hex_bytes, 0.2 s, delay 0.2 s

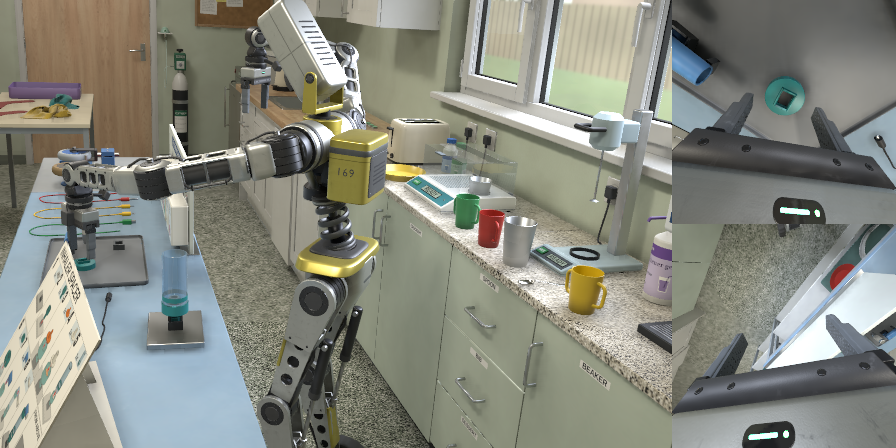R -229 345 2182, 0 100 0, -37 0 -93, 110. L -632 682 1751, 0 100 0, 74 0 -67, 82. Base. Camera 1595, 2 31 95, 100 -6 0

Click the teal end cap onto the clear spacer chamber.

8008008008008008000007FC80588E800800800410800800800
